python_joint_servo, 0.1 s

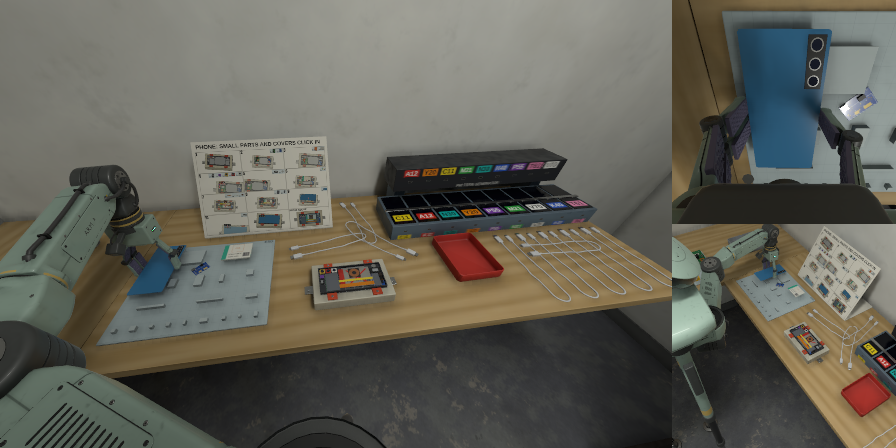R joints -70 96 84 62 -92 -98 7, 732 401 40, -1 0 -100, 0 -100 0, 79. Torso joints 596. Base. Camera 241 -12 518, 78 -11 -62, -14 -99 0
arm.servo_j([-1.214, 1.670, 1.463, 1.086, -1.608, -1.718, 0.125])
arm.gripper.move(0.079)
torso.move(0.596)
base.move(0.000, 0.000, 0.000)

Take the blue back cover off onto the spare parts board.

arm.servo_j([-1.219, 1.652, 1.467, 1.100, -1.594, -1.705, 0.117])
arm.gripper.move(0.070)
